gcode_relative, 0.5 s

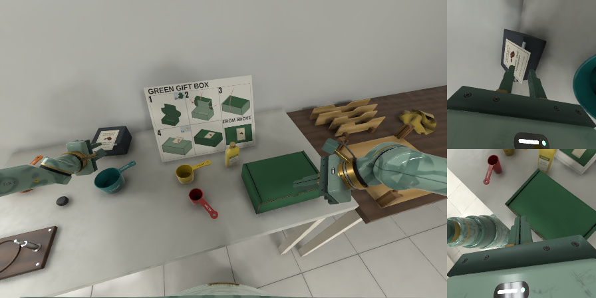R 369 -209 1032, 24 56 -79, 93 -36 3, 1. L 570 483 951, 84 11 -54, -53 -6 -84, 29. Base. Head 0 49. Camera 113 0 1476, 66 0 -75, 0 -100 0

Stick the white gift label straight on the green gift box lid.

T1 G91 G1 X0.0 Y0.0 Z0.0 A0.0 B0.0 C0.0 S5.3
T2 G91 G1 X9.0 Y0.9 Z-0.7
